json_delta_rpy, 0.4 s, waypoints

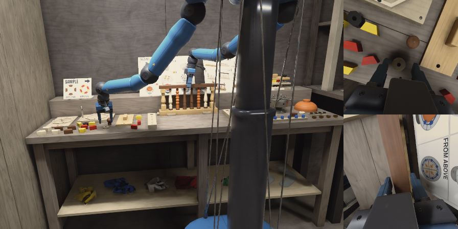R 630 147 211, 0 17 -98, 100 0 0, 47. L 398 707 49, 30 6 -95, 17 -99 0, 57. Base. Camera -1044 427 478, 96 -9 -27, -10 -99 -3

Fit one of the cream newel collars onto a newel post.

{"right": {"position": {"x": -1.2, "y": -3.2, "z": 21.8}, "rotation": {"roll": -0.2, "pitch": 0.0, "yaw": -0.5}, "grip": 0.50}, "left": {"position": {"x": -1.5, "y": 1.8, "z": -14.5}}}
